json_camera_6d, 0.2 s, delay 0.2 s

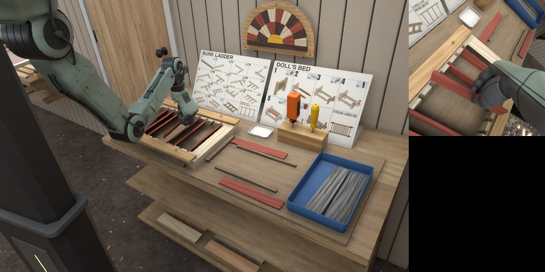R -96 -79 1403, -30 56 77, 73 65 -19, 4, tips 19 44 149, 31 66 150, 8 68 150, -13 51 68. Camera 1642, -12 -82 -56
{"arm": {"position": [-0.096, -0.079, 1.403], "rotation": [0.612, -0.503, 0.610, 0.731, 0.654, -0.194], "gripper": 0.004, "thumb": [0.019, 0.044, 0.149], "index": [0.031, 0.066, 0.150], "middle": [0.008, 0.068, 0.150], "ring": [-0.013, 0.051, 0.068]}}

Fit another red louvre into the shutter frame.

{"arm": {"position": [-0.145, -0.089, 1.444], "rotation": [0.607, -0.507, 0.612, 0.755, 0.608, -0.246], "gripper": 0.000, "thumb": [0.020, 0.052, 0.146], "index": [0.030, 0.061, 0.148], "middle": [0.008, 0.065, 0.149], "ring": [-0.013, 0.051, 0.067]}}
